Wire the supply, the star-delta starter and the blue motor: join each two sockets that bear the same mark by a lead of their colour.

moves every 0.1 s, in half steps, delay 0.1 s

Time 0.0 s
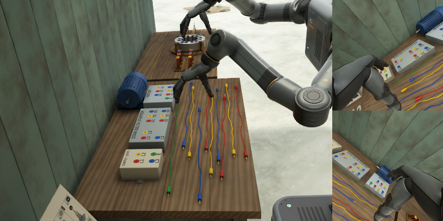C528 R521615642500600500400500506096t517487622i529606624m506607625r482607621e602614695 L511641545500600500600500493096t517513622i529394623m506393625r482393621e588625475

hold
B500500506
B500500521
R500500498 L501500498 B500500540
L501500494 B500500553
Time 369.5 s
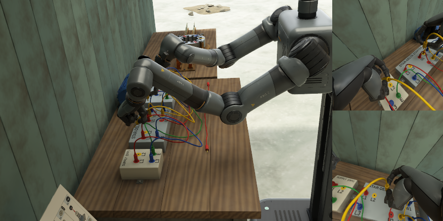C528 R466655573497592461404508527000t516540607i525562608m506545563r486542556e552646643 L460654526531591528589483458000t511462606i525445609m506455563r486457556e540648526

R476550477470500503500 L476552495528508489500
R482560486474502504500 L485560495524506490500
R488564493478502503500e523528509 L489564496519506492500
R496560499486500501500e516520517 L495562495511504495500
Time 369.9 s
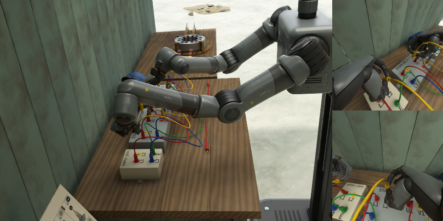C528 R460667566496580440404513524000t516540607i525562608m506545563r486542556e556653641 L455666528542579544583485447000t511462606i525445609m506455563r486457556e536641517

R500552502492500502500e512512516 L499552496506500499500t510478487i498522482
R500542502e509508510 L501544498t510480489i499521484
R500530502 L501532498t509484492i499517488m500500499
R500522502 L501522498t509488495i499514491m500500498r500499499
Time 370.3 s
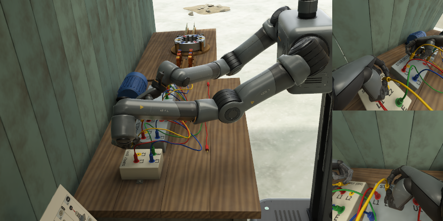C528 R460676566495577436404513523000t516540607i525562608m506545563r486542556e558654643 L455675527544576547582486445000t510462606i525445609m506455563r486457556e536641516

R500514500 L500514500t508490497i499512493m500500499
Lt509489495i499513491
Lt509486493i499516489m500500501r500501501
Lt509483491i499518487
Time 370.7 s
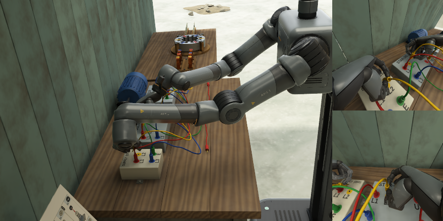C528 R460679566495577436404513523000t516540607i525562608m506545563r486542556e559655643 L455679527544576547583486445000t511463607i525445610m506455562r486456555e537642516

Lt509480489i499520484
Lt509478487i498523482
Lt509477486i498524481
Lt510477486
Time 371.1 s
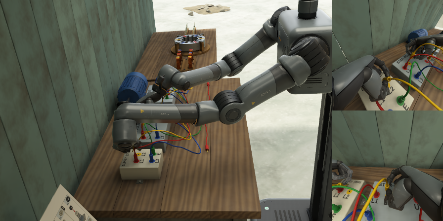C528 R460679566495577436404513523000t516540607i525562608m506545563r486542556e559655643 L455679527544577547583486445000t511462606i525445610m506455563r486457556e537642516

Lt511477486
hold
hold
hold
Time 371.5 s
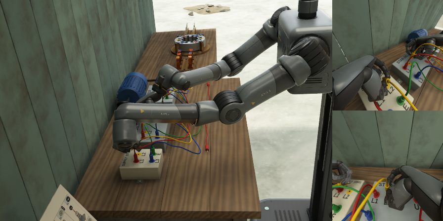C528 R460679566495577436404513523000t516540607i525562608m506545563r486542556e559655643 L455679527544577547583486445000t507461605i524448609m506455563r486457556e537642516

hold
hold
hold
hold
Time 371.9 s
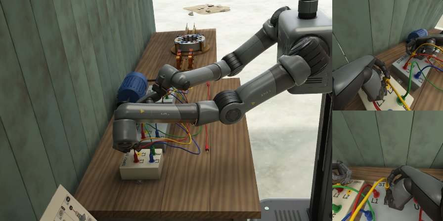C528 R460679566495577436404513523000t516540607i525562608m506545563r486542556e559655643 L455679527544577547583486445000t506461605i524449609m506455563r486457556e537642516

L500500500
R500498500e496510501 Le498510500
Re495520503 Le496522501
R500500500500500498500e493524504 Le497526503
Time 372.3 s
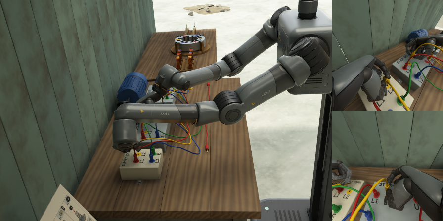C528 R460679566495577436404513523000t516540607i525562608m506545563r486542556e559656643 L455679527544577547583486445000t506461605i524449609m506455563r486457556e537643516

R500498500e492524502 L498496500e494526501
Re490526502 Le494526501
R500498500e490524502 L500498500e494526501
R500500500e492522502 Le496522499
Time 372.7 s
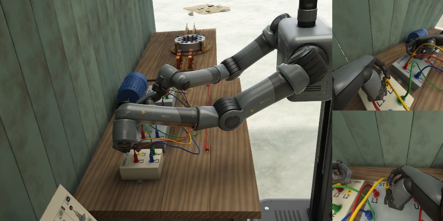C528 R460679566495577436404514524000t516540607i525562608m506545563r486542556e557662644 L455679527544577547583486445000t506461605i524449609m506455563r486457556e536649517

Re494516501 L500502500e496516499
Re496512501 Le498510499
hold
hold
